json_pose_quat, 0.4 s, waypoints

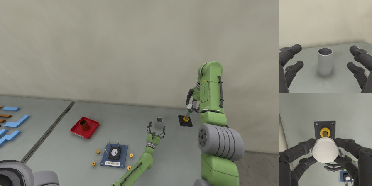R 578 -281 367, 0 0 -100, -100 1 0, 32, tips 18 -24 145, 18 24 145, -18 23 145, -18 -23 145. L 560 -89 136, 95 -30 -8, -30 -95 0, 90, tips 19 53 147, 18 -53 147, -18 -53 147, -18 53 147. Base. Camera 119 7 844, 76 7 -64, 10 -100 0
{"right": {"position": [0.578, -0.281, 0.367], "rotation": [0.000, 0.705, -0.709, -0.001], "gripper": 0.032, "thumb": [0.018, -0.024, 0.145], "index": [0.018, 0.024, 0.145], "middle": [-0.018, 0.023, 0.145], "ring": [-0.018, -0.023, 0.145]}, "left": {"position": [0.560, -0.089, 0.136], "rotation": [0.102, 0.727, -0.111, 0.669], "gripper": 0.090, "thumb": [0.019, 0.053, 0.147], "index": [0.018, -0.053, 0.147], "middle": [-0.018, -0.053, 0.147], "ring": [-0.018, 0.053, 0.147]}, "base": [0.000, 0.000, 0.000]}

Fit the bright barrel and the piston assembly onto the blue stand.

{"right": {"position": [0.578, -0.282, 0.368], "gripper": 0.017, "thumb": [0.017, 0.005, 0.132], "index": [0.021, -0.020, 0.119], "middle": [-0.015, -0.018, 0.122], "ring": [-0.015, 0.018, 0.123]}, "left": {"position": [0.571, -0.095, 0.103], "rotation": [0.102, 0.729, -0.111, 0.668]}}
